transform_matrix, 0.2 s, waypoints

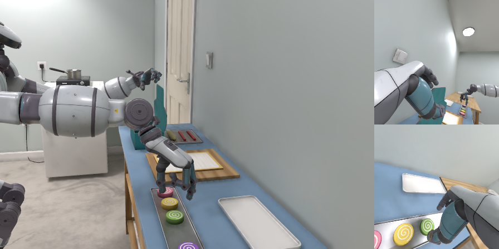R 737 -838 100, 0 0 -100, 71 -71 0, 44, tips 22 13 154, 22 102 155, 9 54 93. L 871 51 297, -29 -88 -37, -60 47 -65, 63, tips 21 -16 153, 30 -99 155, 6 -100 154. Base. Camera 460 -1631 531, 35 90 -26, 94 -35 3
right matrix: 0.709 0.705 0.002 0.737 0.705 -0.709 -0.001 -0.838 0.001 0.002 -1.000 0.100; gripper: 0.044; thumb: 0.022 0.013 0.154; index: 0.022 0.102 0.155; middle: 0.009 0.054 0.093
left matrix: -0.747 -0.598 -0.290 0.871 -0.032 0.468 -0.883 0.051 0.664 -0.650 -0.369 0.297; gripper: 0.063; thumb: 0.021 -0.016 0.153; index: 0.030 -0.099 0.155; middle: 0.006 -0.100 0.154
base: 0.000 0.000 0.000

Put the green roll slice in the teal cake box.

right matrix: 0.709 0.705 0.002 0.736 0.705 -0.709 -0.001 -0.841 0.000 0.002 -1.000 0.058; gripper: 0.045
left matrix: -0.747 -0.599 -0.290 0.872 -0.032 0.468 -0.883 0.051 0.664 -0.650 -0.369 0.296; index: 0.030 -0.100 0.155
